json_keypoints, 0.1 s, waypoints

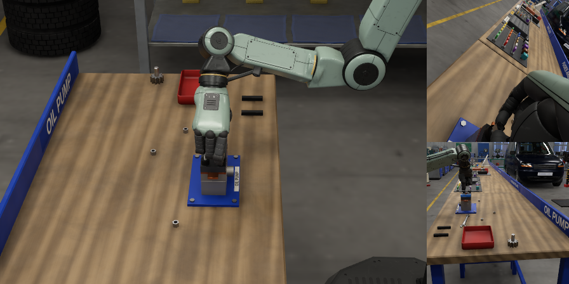R 542 169 925, 0 0 -100, 7 100 0, 0, tips 22 43 128, 25 69 130, 8 53 81, -13 49 73. Base. Camera 471 1494 1859, 5 -83 -56, -100 -5 -2
{"arm": {"points": [541.9, 168.7, 1045.4, 541.2, 159.0, 925.4, 542.6, 178.9, 925.5], "thumb": [21.6, 42.6, 127.8], "index": [24.6, 68.7, 130.2], "middle": [8.4, 52.8, 81.1], "ring": [-13.5, 48.8, 72.6]}, "base": [0.0, 0.0, 0.000]}

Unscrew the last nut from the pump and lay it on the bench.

{"arm": {"points": [541.3, 169.4, 1047.5, 540.7, 159.6, 927.5, 542.1, 179.6, 927.5], "thumb": [23.7, 51.4, 123.8], "index": [26.4, 59.0, 125.2], "middle": [8.4, 52.8, 78.2], "ring": [-13.5, 49.2, 71.6]}, "base": [-0.2, 0.0, 0.000]}
